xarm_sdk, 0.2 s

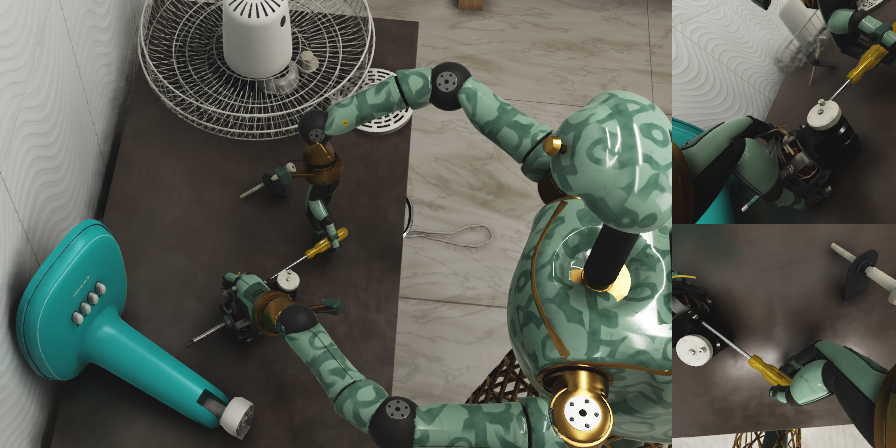R 414 -160 45, -45 79 -43, 28 -33 -90, 2, tips 12 31 104, 17 46 105, 4 45 105. L 531 -36 48, 15 -10 -98, -68 71 -18, 71, tips 3 1 103, 19 -84 106, 4 -81 105. Camera 373 714 1615, 2 -50 -86, -100 -9 3
right.set_servo_cartesian([413.8, -160.2, 45.0, -115.3, -4.0, 31.5])
right.set_gripper_position(21)
right.move_thumb(11.9, 31.1, 104.5)
right.move_index(17.2, 46.3, 105.4)
right.move_middle(3.7, 45.1, 104.8)
left.set_servo_cartesian([530.9, -36.2, 48.4, -169.9, 2.5, -135.7])
left.set_gripper_position(744)
left.move_thumb(3.4, 0.5, 103.5)
left.move_index(18.8, -84.4, 105.6)
left.move_middle(3.8, -80.9, 105.3)

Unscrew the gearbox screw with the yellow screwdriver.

right.set_servo_cartesian([414.9, -158.7, 45.3, -115.5, -4.0, 31.5])
right.set_gripper_position(0)
right.move_thumb(13.6, 35.8, 103.1)
right.move_index(16.9, 41.8, 103.9)
right.move_middle(3.7, 45.6, 104.8)
left.set_servo_cartesian([530.1, -36.2, 42.4, -169.6, 2.5, -135.9])
left.set_gripper_position(589)
left.move_thumb(14.6, -47.3, 93.6)
left.move_index(17.0, -53.6, 107.5)
left.move_middle(3.5, -63.7, 103.8)
